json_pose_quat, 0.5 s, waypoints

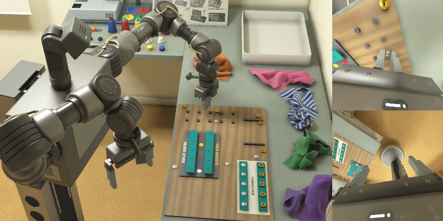R 372 -211 456, 0 0 -100, -50 -86 0, 110. L 359 570 52, 0 0 -100, 36 93 0, 17. Base. Camera 790 -994 1452, -28 70 -66, 94 35 -3
{"right": {"position": [0.372, -0.211, 0.456], "rotation": [0.000, 0.965, -0.261, 0.002], "gripper": 0.110}, "left": {"position": [0.359, 0.570, 0.052], "rotation": [0.002, 0.183, 0.983, -0.002], "gripper": 0.017}, "base": [0.000, 0.000, 0.000]}

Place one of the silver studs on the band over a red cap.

{"right": {"position": [0.372, -0.212, 0.456]}, "left": {"position": [0.359, 0.471, 0.080], "rotation": [0.001, 0.183, 0.983, -0.002], "gripper": 0.014}}
